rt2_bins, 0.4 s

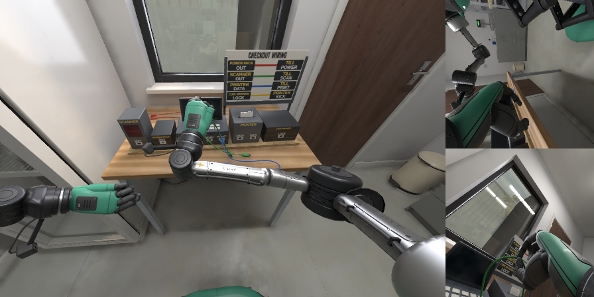R 597 11 1053, 88 -26 -39, 38 -10 92, 0, tips 18 39 107, 20 52 109, 7 45 63, -10 43 56, -22 42 51. L 419 245 873, 71 -25 -65, 34 94 0, 17, tips 15 -24 124, 15 -69 125, 6 -44 74, -10 -40 66, -22 -39 60. Base. Head -6 34. Camera 147 -9 1292, 74 -8 -67, -10 -99 1

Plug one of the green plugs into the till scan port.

0 130 143 150 120 105 132 255 128 128 128 128 128 128 128 128 128 128 128 128 128 128 128 128 128 128 128 128 128 209 128 128 128 128 128 128 128 128 128 128 128 128 128 128 128 128 128 128 128 128
